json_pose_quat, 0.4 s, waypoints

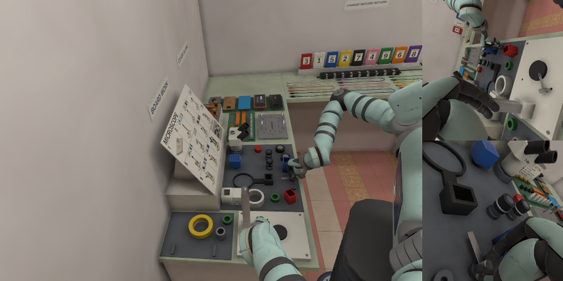R 413 -214 831, 0 0 -100, 85 -53 0, 2, tips 13 28 105, 13 50 105, 5 37 62. L 428 218 1003, 36 -1 -93, -4 100 -3, 40, tips 13 -13 104, 17 -66 106, 4 -66 105. Base. Camera 275 596 1681, 42 -66 -62, -88 -45 -12
{"right": {"position": [0.413, -0.214, 0.831], "rotation": [0.001, 0.875, 0.484, 0.002], "gripper": 0.002, "thumb": [0.013, 0.028, 0.105], "index": [0.013, 0.050, 0.105], "middle": [0.005, 0.037, 0.062]}, "left": {"position": [0.428, 0.218, 1.003], "rotation": [0.184, -0.021, 0.983, -0.010], "gripper": 0.040, "thumb": [0.013, -0.013, 0.104], "index": [0.017, -0.066, 0.106], "middle": [0.004, -0.066, 0.105]}, "base": [0.000, 0.000, 0.000]}

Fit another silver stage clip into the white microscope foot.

{"right": {"position": [0.413, -0.212, 0.845], "gripper": 0.000, "thumb": [0.013, 0.031, 0.103], "index": [0.013, 0.044, 0.104], "middle": [0.005, 0.037, 0.058]}, "left": {"position": [0.428, 0.219, 1.003], "rotation": [0.182, -0.020, 0.983, -0.009], "thumb": [0.012, -0.012, 0.105], "index": [0.018, -0.065, 0.106]}}
